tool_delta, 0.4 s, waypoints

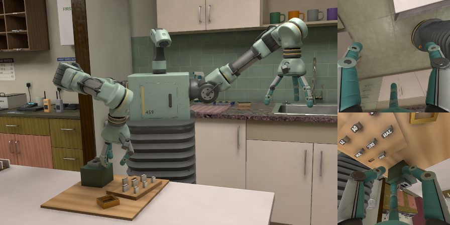R -202 350 1145, -17 94 29, -98 -18 1, 43, tips 0 -30 147, 26 15 147, -25 15 146. L 423 173 1200, 0 100 0, -100 0 6, 142, tips 0 82 147, 71 -41 147, -71 -41 147. Camera 463, -1 16 99, 100 3 0

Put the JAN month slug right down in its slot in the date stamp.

R548463512484510443499i500500500m501500500 L500500500
